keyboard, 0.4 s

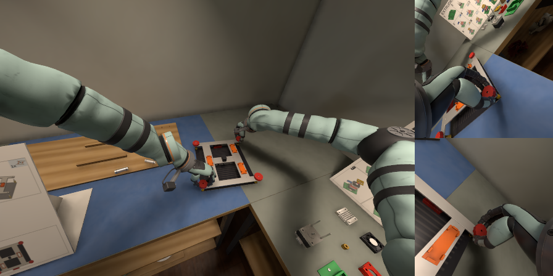R 170 435 494, 0 100 -1, -12 1 99, 24, tips 12 20 104, 20 56 105, 5 58 105. L 3 432 251, 0 100 1, -98 0 -21, 24, tips 13 -21 104, 20 -58 105, 5 -58 105. Base. Head -12 30. Camera 483, 3 66 75, 100 -4 0

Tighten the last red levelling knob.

R> w1 e46 x15 thumb 0 3 -1 L> a1 e46 x15 thumb 0 6 1 index 0 -3 1 middle 0 -3 1
